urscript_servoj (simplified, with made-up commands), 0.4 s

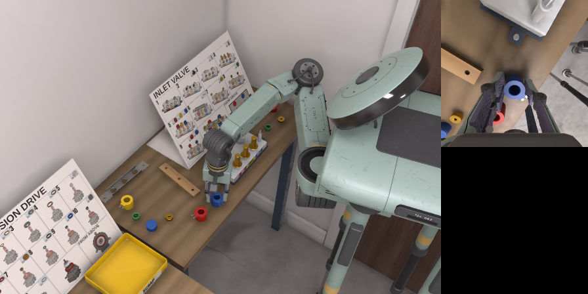R joints 73 108 -81 141 -72 81 -33, 523 2 794, 0 0 -100, -98 -19 0, 36. Torso joints 549. Base. Camera 175 967 2178, 22 -63 -75, -94 -35 2
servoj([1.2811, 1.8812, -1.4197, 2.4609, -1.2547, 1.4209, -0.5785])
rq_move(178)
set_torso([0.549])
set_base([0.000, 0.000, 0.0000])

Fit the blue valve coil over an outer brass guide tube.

servoj([1.3705, 1.9084, -1.2157, 2.4009, -1.0845, 1.5436, -0.7007])
rq_move(204)
set_base([0.000, 0.000, -0.0001])
